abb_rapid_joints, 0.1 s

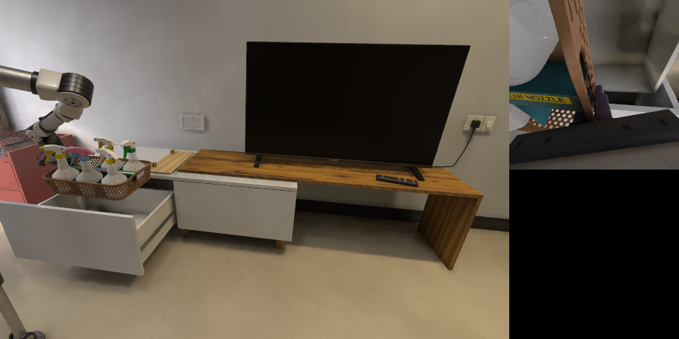R joints 59 81 -133 128 29 -73 78, 608 -24 444, 38 -18 -91, -15 96 -25, 8. Torso joints 420. Base. Camera -245 -1028 905, 91 19 -38, 22 -98 3
MoveAbsJ [59.4,81.2,-132.6,127.8,28.7,-72.9,78.4], vmax, fine, tool0;
g_MoveTo 7.9;
Set_torso [420.3];
Set_base [0.0,0.0,0.0];

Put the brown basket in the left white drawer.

MoveAbsJ [57.4,76.7,-135.6,122.2,25.2,-73.2,78.8], vmax, fine, tool0;
g_MoveTo 0.0;
Set_base [0.0,-0.1,0.0];
